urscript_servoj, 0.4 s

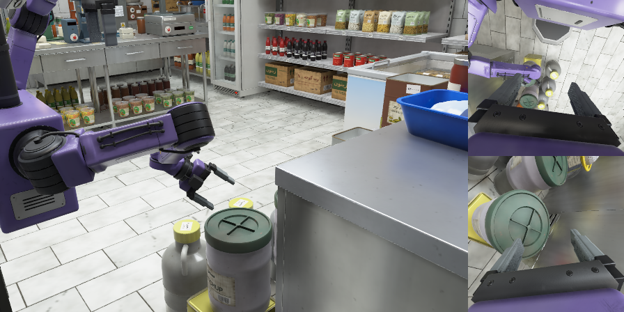R joints 105 28 53 114 13 101 7, 543 -164 720, 67 -37 -64, 55 -32 77, 94. L joints 155 6 86 68 91 149 -168, 291 -36 1189, 0 0 -100, 0 100 0, 94. Torso joints 562. Camera -98 -1075 1301, 56 73 -38, 79 -62 -2
servoj([1.8364, 0.4913, 0.9274, 1.9950, 0.2320, 1.7586, 0.1173]) # right
rq_move(0) # right
servoj([2.7103, 0.0965, 1.4933, 1.1805, 1.5938, 2.6060, -2.9287]) # left
rq_move(0) # left
set_torso([0.562])

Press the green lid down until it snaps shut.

servoj([1.8639, 0.4860, 0.9341, 2.0228, 0.2482, 1.7903, 0.1088]) # right
servoj([2.7099, 0.0976, 1.4941, 1.1823, 1.5939, 2.6048, -2.9264]) # left
